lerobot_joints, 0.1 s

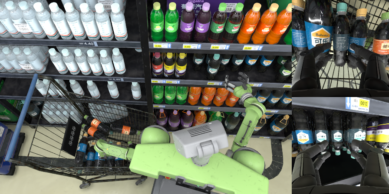R joints 8 -17 66 94 63 -90 -85, 604 -120 1188, 85 47 -26, -48 87 0, 60, tips 18 -38 146, 18 38 147, -18 37 147, -18 -37 146. L joints 87 -11 41 45 28 -89 51, 113 572 617, 4 1 -100, 37 -93 0, 47, tips 18 32 146, 18 -31 146, -18 -31 146, -18 31 145. Torso joints 685. Base. Camera -250 86 2432, 43 17 -88, 27 -96 -5
{"right_j1.pos": 7.5, "right_j2.pos": -16.7, "right_j3.pos": 66.4, "right_j4.pos": 93.7, "right_j5.pos": 62.9, "right_j6.pos": -89.5, "right_j7.pos": -85.2, "right_grip.pos": 47, "right_thumb_x.pos": 18.3, "right_thumb_y.pos": -38.3, "right_thumb_z.pos": 146.1, "right_index_x.pos": 18.4, "right_index_y.pos": 37.5, "right_index_z.pos": 146.6, "right_middle_x.pos": -18.4, "right_middle_y.pos": 37.0, "right_middle_z.pos": 146.6, "right_ring_x.pos": -18.4, "right_ring_y.pos": -37.0, "right_ring_z.pos": 146.3, "left_j1.pos": 86.5, "left_j2.pos": -10.6, "left_j3.pos": 41.3, "left_j4.pos": 44.9, "left_j5.pos": 28.4, "left_j6.pos": -89.1, "left_j7.pos": 50.7, "left_grip.pos": 37, "left_thumb_x.pos": 18.1, "left_thumb_y.pos": 32.3, "left_thumb_z.pos": 145.6, "left_index_x.pos": 18.4, "left_index_y.pos": -30.9, "left_index_z.pos": 145.6, "left_middle_x.pos": -18.4, "left_middle_y.pos": -31.5, "left_middle_z.pos": 145.6, "left_ring_x.pos": -18.4, "left_ring_y.pos": 31.1, "left_ring_z.pos": 145.4, "t1.pos": 684.9, "forward.pos": 0.0, "left.pos": 0.0, "turn_left.pos": 0.0}

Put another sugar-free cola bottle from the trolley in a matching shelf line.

{"right_j1.pos": 7.5, "right_j2.pos": -16.7, "right_j3.pos": 66.4, "right_j4.pos": 93.8, "right_j5.pos": 62.8, "right_j6.pos": -89.5, "right_j7.pos": -85.2, "right_grip.pos": 47, "right_thumb_x.pos": 18.3, "right_thumb_y.pos": -38.1, "right_thumb_z.pos": 146.1, "right_index_x.pos": 18.4, "right_index_y.pos": 37.2, "right_index_z.pos": 146.5, "right_middle_x.pos": -18.4, "right_middle_y.pos": 38.0, "right_middle_z.pos": 146.3, "right_ring_x.pos": -18.4, "right_ring_y.pos": -36.5, "right_ring_z.pos": 146.2, "left_j1.pos": 88.0, "left_j2.pos": -8.4, "left_j3.pos": 37.5, "left_j4.pos": 42.7, "left_j5.pos": 24.9, "left_j6.pos": -85.3, "left_j7.pos": 48.3, "left_grip.pos": 39, "left_thumb_x.pos": 18.1, "left_thumb_y.pos": 35.3, "left_thumb_z.pos": 146.6, "left_index_x.pos": 18.4, "left_index_y.pos": -34.9, "left_index_z.pos": 146.6, "left_middle_x.pos": -18.4, "left_middle_y.pos": -35.5, "left_middle_z.pos": 146.6, "left_ring_x.pos": -18.4, "left_ring_y.pos": 35.1, "left_ring_z.pos": 146.4, "t1.pos": 684.9, "forward.pos": 0.0, "left.pos": 0.0, "turn_left.pos": 0.0}
